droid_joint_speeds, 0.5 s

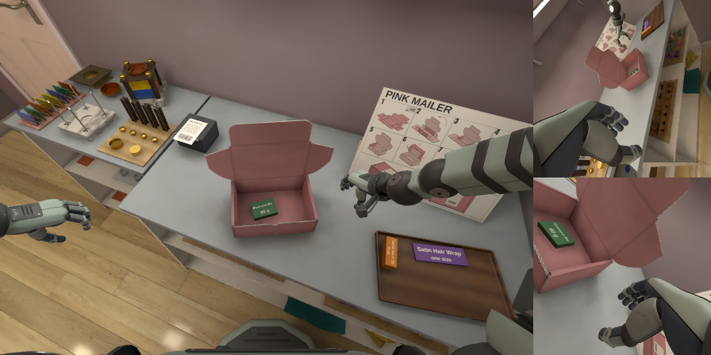R joints 128 31 6 117 -3 19 -48, 486 -233 116, 0 0 -100, 94 34 0, 51, tips 13 8 105, 17 72 105, 4 71 105, -10 72 102. L joints 166 34 -55 122 -36 -29 -98, 336 403 223, 9 4 -100, -62 79 -2, 35, tips 13 -16 105, 18 -63 105, 4 -63 105, -11 -63 102. Torso joints 767. Base. Head 0 54. Camera 127 0 710, 58 0 -81, 0 -100 0

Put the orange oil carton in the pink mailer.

[0.19, 0.31, -0.45, 0.03, -0.40, -0.53, -0.96, 0.37, 0.000, 0.000, 0.000, 0.000, 0.000, 0.000, 0.000, 0.000, 0.000, 0.000, 0.000, 0.000, 0.00, 0.00, 0.00, 0.00, 0.00, 0.00, 0.00, 0.58, 0.000, 0.000, 0.000, 0.000, 0.000, 0.000, 0.000, 0.000, 0.000, 0.000, 0.000, 0.000, 0.000, 0.000, 0.000, 0.000, 0.00, 0.00]
